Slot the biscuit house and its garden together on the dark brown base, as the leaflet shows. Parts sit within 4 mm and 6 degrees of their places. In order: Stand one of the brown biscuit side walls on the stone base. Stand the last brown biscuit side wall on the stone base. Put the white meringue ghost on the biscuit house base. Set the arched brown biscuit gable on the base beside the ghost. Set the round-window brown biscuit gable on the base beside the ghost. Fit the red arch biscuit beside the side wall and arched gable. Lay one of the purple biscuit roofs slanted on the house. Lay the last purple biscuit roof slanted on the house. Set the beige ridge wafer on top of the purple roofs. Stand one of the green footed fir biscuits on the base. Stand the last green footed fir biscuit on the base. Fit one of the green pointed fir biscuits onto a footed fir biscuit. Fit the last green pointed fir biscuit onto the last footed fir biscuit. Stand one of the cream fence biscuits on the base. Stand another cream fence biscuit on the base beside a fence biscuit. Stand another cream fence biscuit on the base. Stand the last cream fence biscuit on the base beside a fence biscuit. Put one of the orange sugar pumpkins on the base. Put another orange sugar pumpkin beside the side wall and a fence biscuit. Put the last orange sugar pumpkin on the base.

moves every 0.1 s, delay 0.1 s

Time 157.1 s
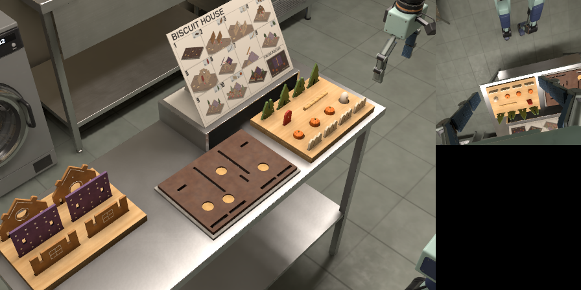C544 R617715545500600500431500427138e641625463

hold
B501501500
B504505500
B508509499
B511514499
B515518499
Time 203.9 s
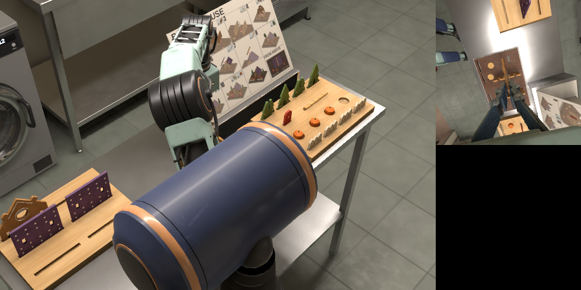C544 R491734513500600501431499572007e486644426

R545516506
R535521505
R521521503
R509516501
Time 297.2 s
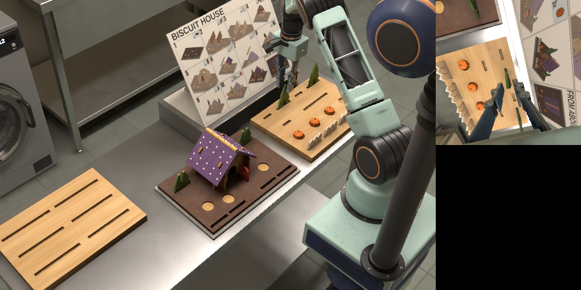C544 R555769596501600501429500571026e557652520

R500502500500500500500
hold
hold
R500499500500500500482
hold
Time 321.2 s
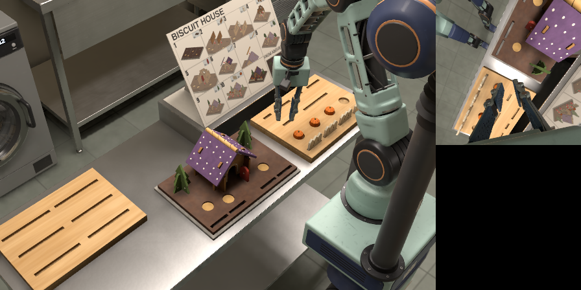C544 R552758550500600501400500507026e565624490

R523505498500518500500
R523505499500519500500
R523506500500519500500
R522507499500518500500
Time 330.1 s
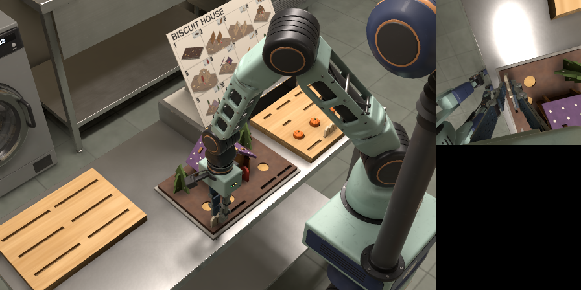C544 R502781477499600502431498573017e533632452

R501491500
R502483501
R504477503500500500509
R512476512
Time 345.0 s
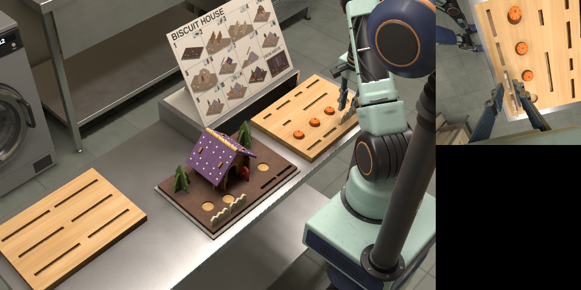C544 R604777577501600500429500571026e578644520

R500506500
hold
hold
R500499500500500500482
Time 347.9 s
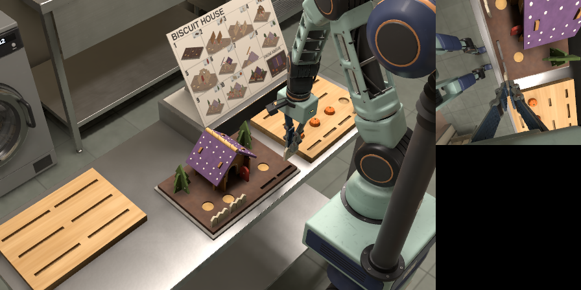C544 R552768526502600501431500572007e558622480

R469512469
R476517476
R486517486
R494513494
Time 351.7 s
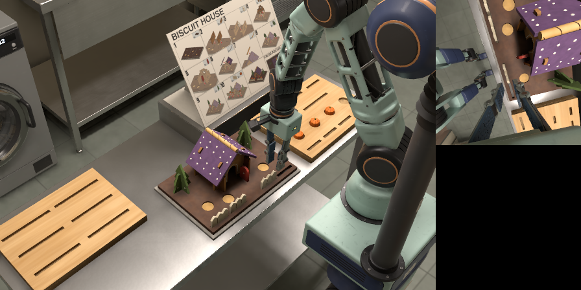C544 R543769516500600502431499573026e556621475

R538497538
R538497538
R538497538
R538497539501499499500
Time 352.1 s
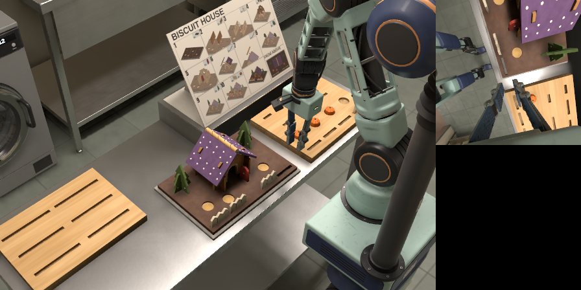C544 R559767533500600501431499573026e562622484

R538498538e507509524
R538498538e508510524
R538498538500500500500e511512525
R538497538
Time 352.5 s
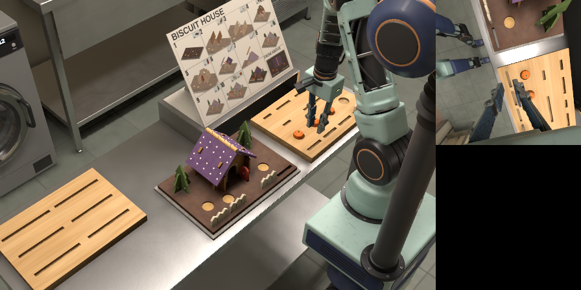C544 R576766550501600501431500572026e566626495

R538497538
R538497538501499499500
R538498538
R538498538
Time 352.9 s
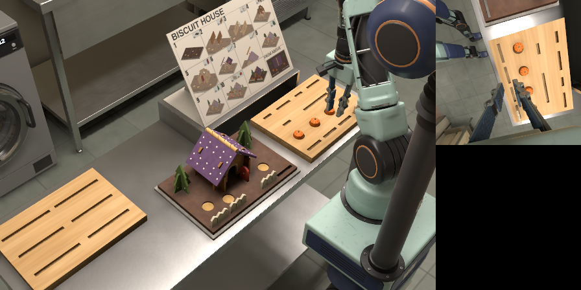C544 R592765566500600501430500571026e572632507

R538499538
R538501537
R534508534
R528514528
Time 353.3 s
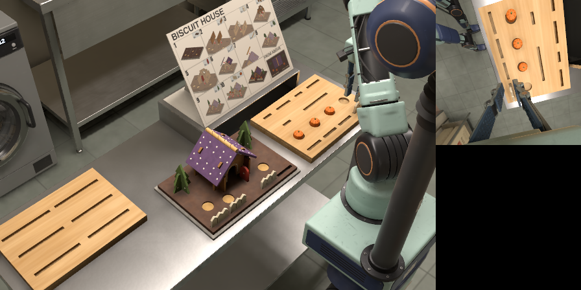C544 R609764583501600500430500571026e580641518

R518517518
R507516508
R501511502
R500506500
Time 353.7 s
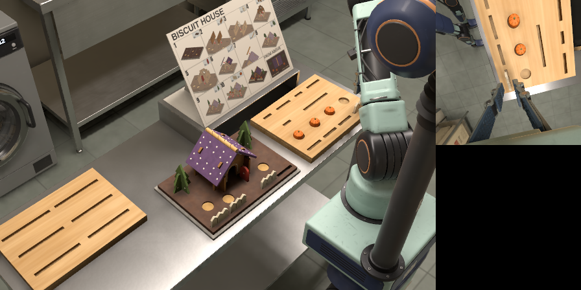C544 R617771591501600500430500571026e585650526

R500502500500499500500
hold
hold
hold
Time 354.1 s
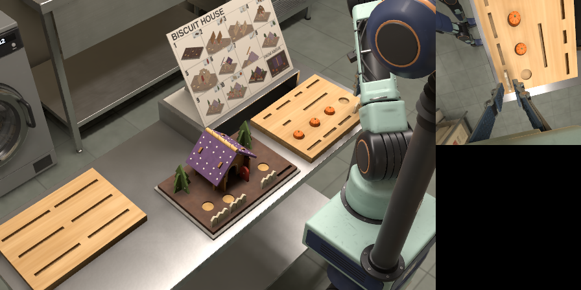C544 R617773591501600500429500570026e585651527

hold
R500506500
R500512499
R500516500500500499500
R500516500
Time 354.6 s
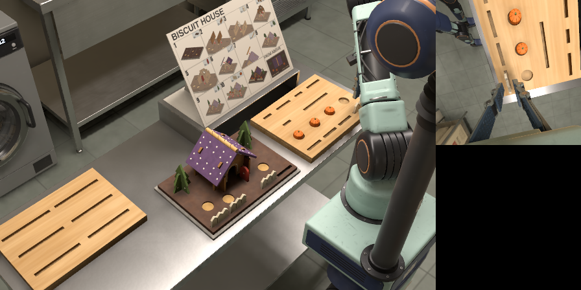C544 R618776591501600500429500570026e585652527

R500511500
R501505500
R500501500
hold
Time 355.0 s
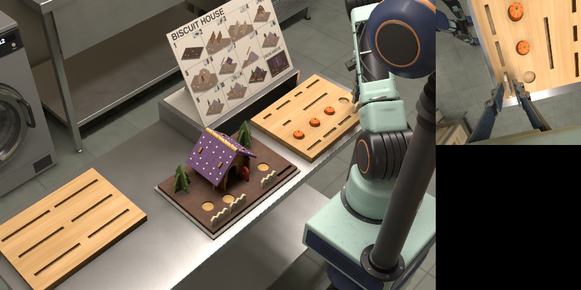C544 R617780591502600501429501570026e585655529

R500500500500501500482
hold
hold
hold
hold
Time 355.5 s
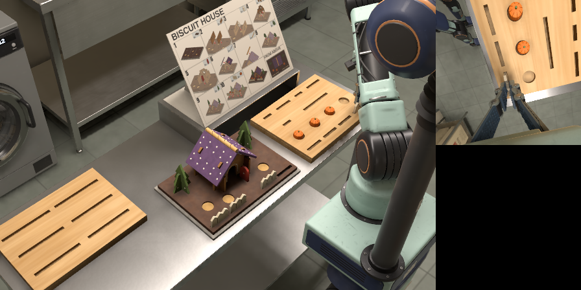C544 R618780591502600501430501571007e585655529

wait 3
R500496500
R500491500
R499484499
R496478496
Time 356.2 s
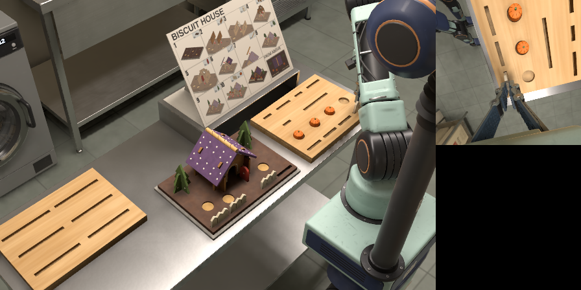C544 R618778591502600501430501571007e585654528

R488477488
R479481478
R471488471
R465495466
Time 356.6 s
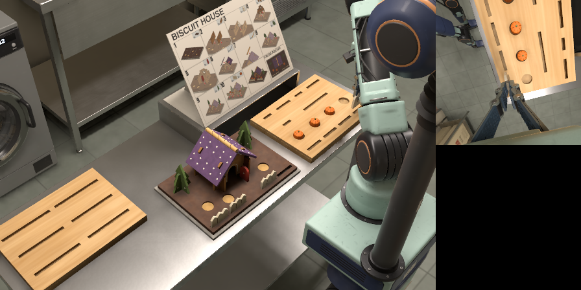C544 R613769586501600501430500571007e581645522

R463499463
R464500463
R464500464
R463500464499501501500
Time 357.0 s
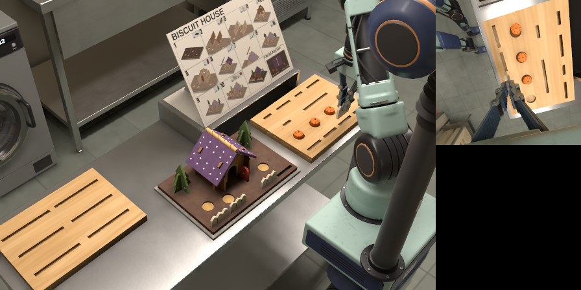C544 R597768571502600501430500571007e574635511

R463500463
R463500463
R463500463
R464500463
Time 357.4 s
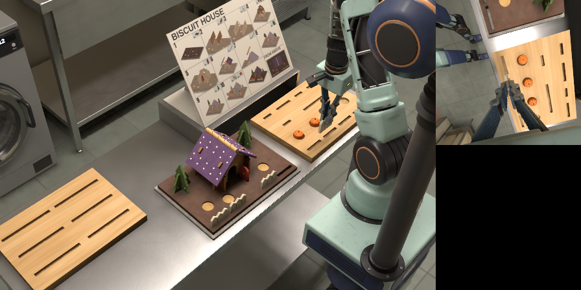C544 R581768555501600501430500572007e567628500

R465500464
R464500464
R464502464499501501500
R465505465
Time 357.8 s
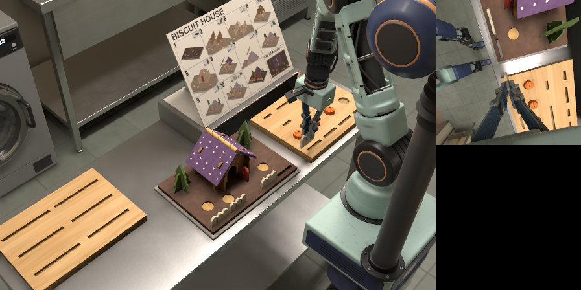C544 R565768538501600501430500572007e562624488

R469512470
R475518475
R485517485
R494513494
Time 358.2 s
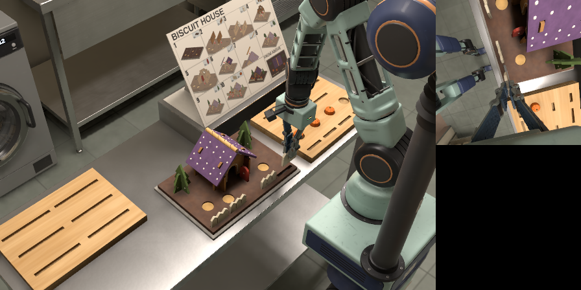C544 R552773525501600501431500572007e556624483

R499509498
R500505500
hold
hold
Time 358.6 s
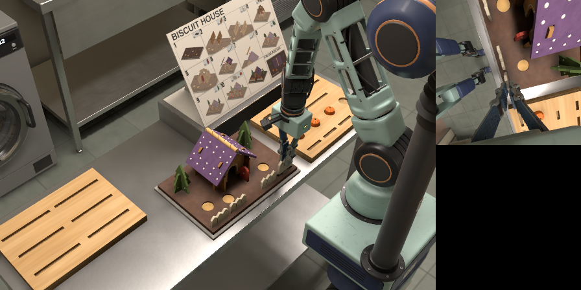C544 R550777523501600501431500572007e554626486

hold
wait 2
R500501500501501500500
R500503500
R500504500501501499500
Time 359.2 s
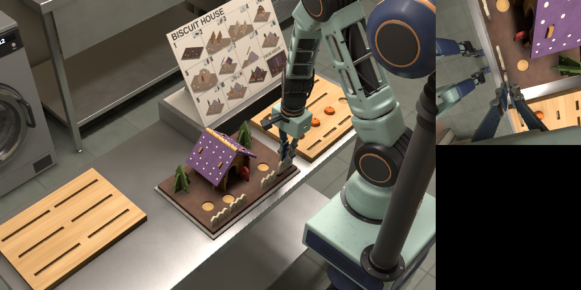C544 R550777523500600501431499573007e554626486

R500505500
R499505500
R500505500
R500505500
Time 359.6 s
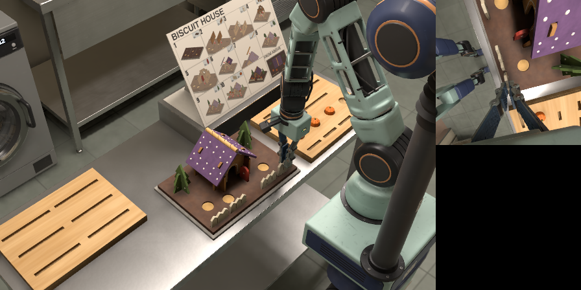C544 R550779523501600502432499573007e553628487

R500505500
R500504500
R500503500
hold
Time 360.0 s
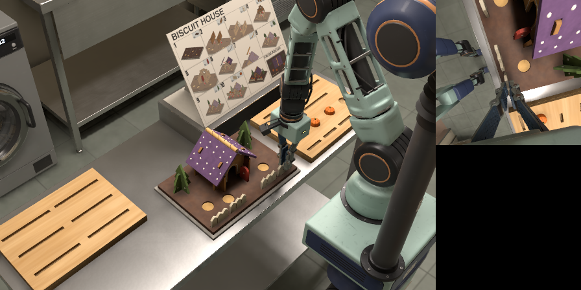C544 R550781523501600502432499573007e552629490

R500500500
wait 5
R500500500500500500510
hold
hold
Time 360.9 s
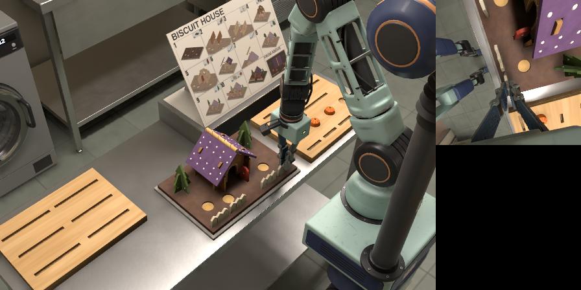C544 R550781523501600502432499573007e553629490

hold
hold
hold
R500496500
R500491500
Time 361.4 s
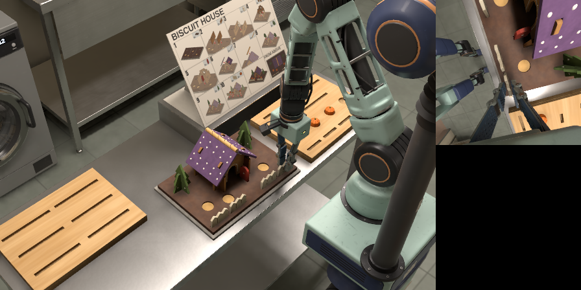C544 R550781523501600502432499573017e553629490

R500483500
R502478503500498500531
R505477511500493500500
R508480521500488500500
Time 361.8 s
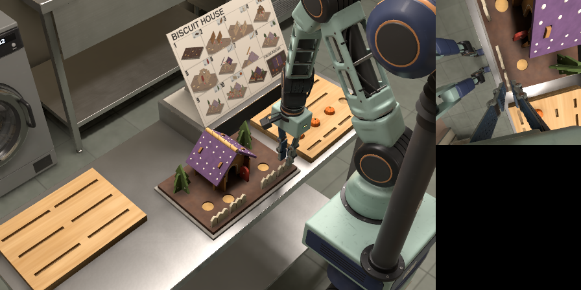C544 R551775524501600502431499573018e555625484

R511486530499485500500
R513492535499483500500
R514496537500481499500
R515498537500481499500
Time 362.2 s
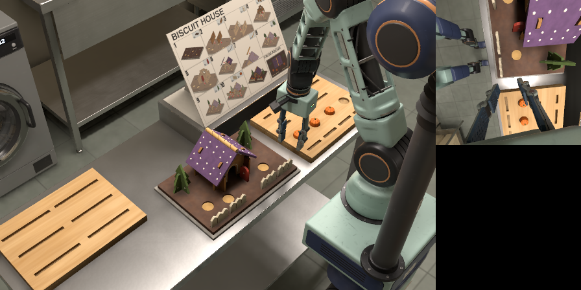C544 R555768535500600501417499556048e560624486

R514501537500482500500
R514504537500483500500
R512510532500484500500
R510515526500486500500
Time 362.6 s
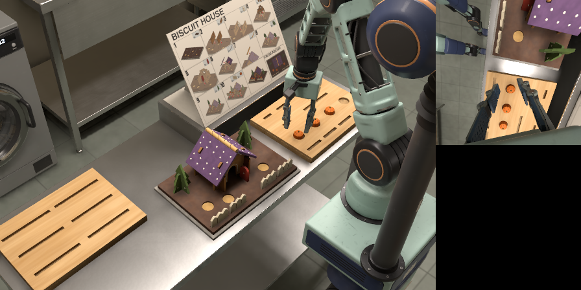C544 R561768552501600501405500531048e563628497

R507516517501491500500
R502514507501496500500
R500509501
R499505500
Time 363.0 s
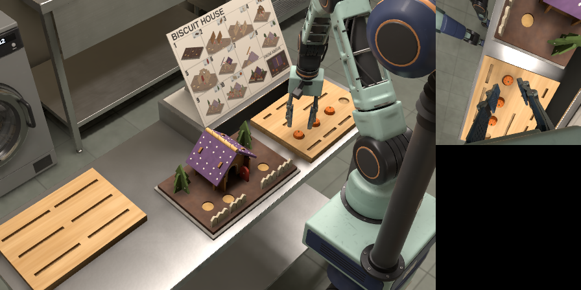C544 R564775559501600500401501517048e564634506

R500502500
hold
hold
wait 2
R501506500500499500500
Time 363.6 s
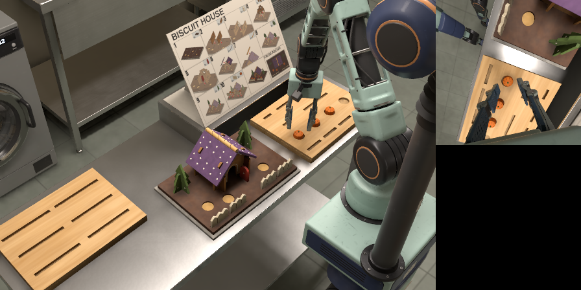C544 R564776559501600501401500517048e564635506

R501511499
R501515500
R500516500
R499513500
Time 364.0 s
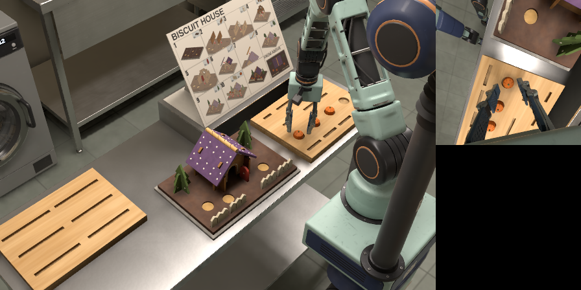C544 R564780559501600501401501516048e564637509

R500507501501500501500
R500503500
hold
hold
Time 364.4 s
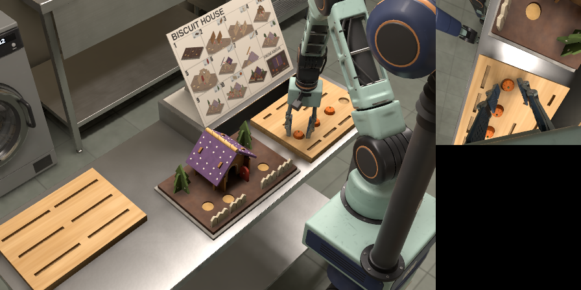C544 R564784559500600501401500516048e564639511

R500500500500500500481
hold
hold
hold
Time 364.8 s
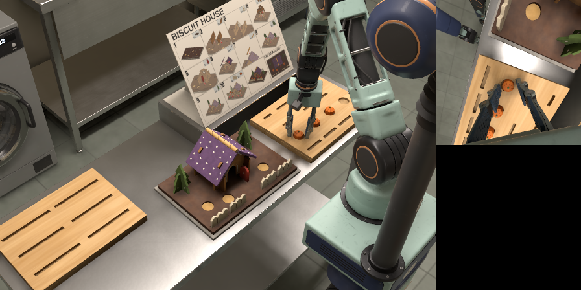C544 R564784559500600501401500516036e564639511

R500500500500500500497
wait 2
R500496500
R500490500
R499481499
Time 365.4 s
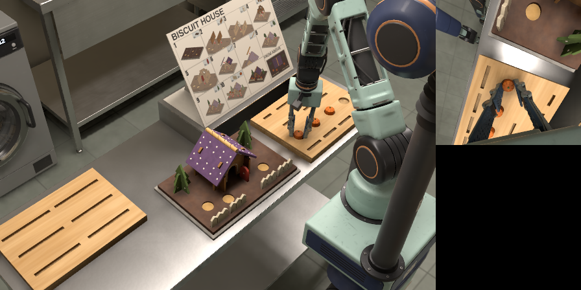C544 R564784559500600501401500516031e564639511

R498472497
R492463491
R483460483
R475462475
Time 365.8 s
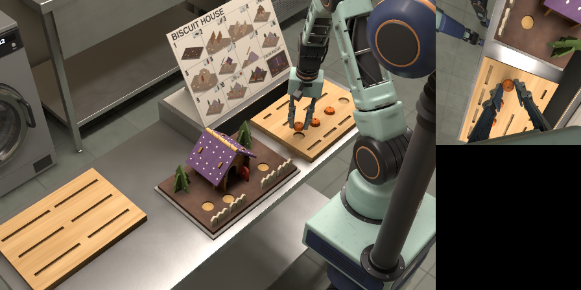C544 R563772557499600502401499516031e565631503

R470468470
R467473467499501499500
R465477466
R464481465
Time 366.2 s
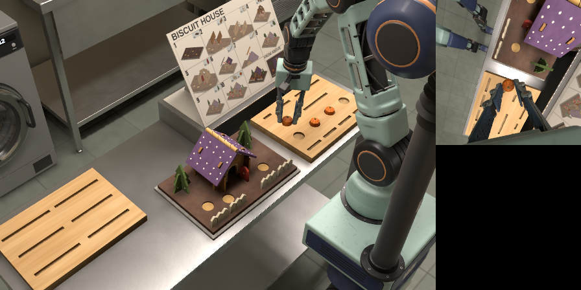C544 R550757545500600502401500517031e564622485

R464484464
R463485464
R463487464
R462488463
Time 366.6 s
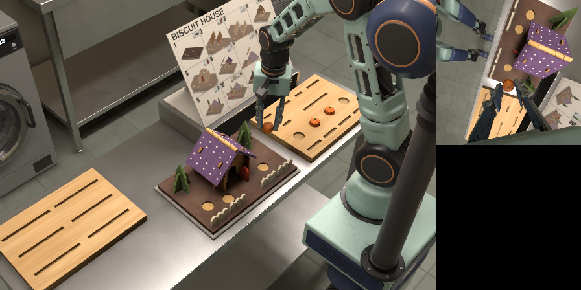C544 R534749529500600502401500517031e565618473

R462490463
R462494463
R462499463499501501500
R462506464
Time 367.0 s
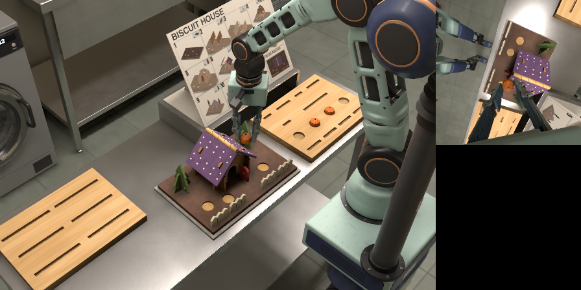C544 R518745513500600502401500517031e565616465

R464514465
R468523469
R472532473
R478540480
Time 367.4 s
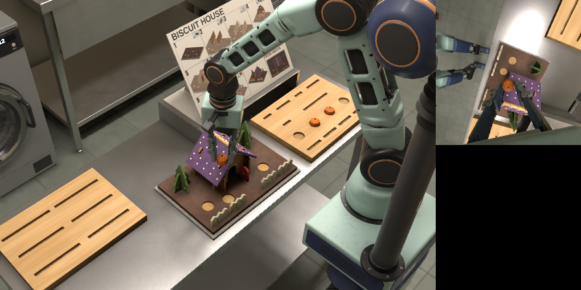C544 R502751498500600501402500518031e555619463

R484546485
R490547491
R494544495500501501500
R498533498
